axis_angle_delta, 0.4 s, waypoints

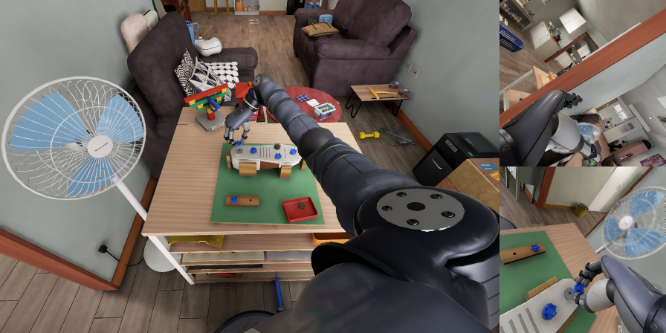R 617 -375 930, 0 0 -100, 20 98 0, 18, tips 15 31 125, 24 63 125, 6 63 125, -10 43 56, -22 42 51. L 459 419 1292, 52 -84 13, -85 -52 3, 96, tips 15 12 123, 21 -106 124, 4 -106 125, -13 -107 122, -28 -104 102. Base. Head -37 49. Camera 112 -47 1467, 53 -40 -75, -60 -80 0

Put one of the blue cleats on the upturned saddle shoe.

right position: -0.2 -0.3 -2.6; gripper: 0.3; thumb: 0.1 1.3 -0.3; index: -0.1 -0.5 -0.1; middle: 0.1 -0.6 -0.2; ring: 0.0 0.0 0.0; little: 0.0 0.0 0.0
base: 0.0 0.0 0.0
head: 0.1 0.0
